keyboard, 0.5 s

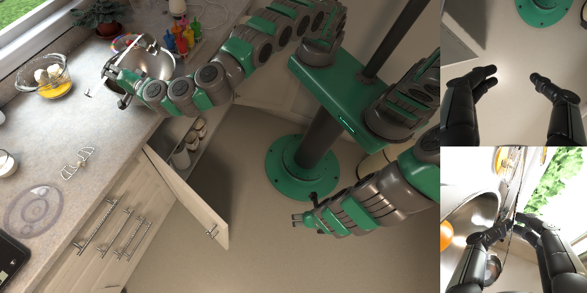R -360 478 553, -79 12 61, -36 -89 -28, 0, tips 0 -9 145, 12 8 146, -12 4 146. L 283 831 165, 3 99 16, 100 -4 1, 55, tips 0 36 145, 12 -36 147, -12 -35 146. Camera 1395, -3 87 50, 100 4 0

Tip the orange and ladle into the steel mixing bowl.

R> a2 s1 i3 l2
